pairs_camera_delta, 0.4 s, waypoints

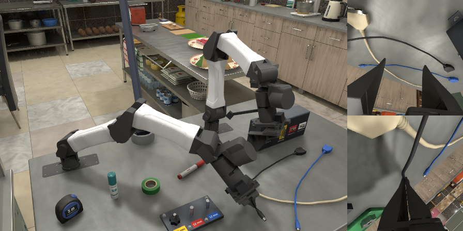R 239 268 832, 60 79 8, 80 -60 1, 3. L 303 97 962, 25 92 29, 61 -39 69, 75. Camera 679, 0 -86 -50

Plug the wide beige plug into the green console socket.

R: position x=-3 y=+1 z=-8 rotation rx=+13.8 ry=+1.3 rz=-6.7 grip=-3 | L: position x=-6 y=+9 z=-3 rotation rx=+2.0 ry=-1.7 rz=+0.9
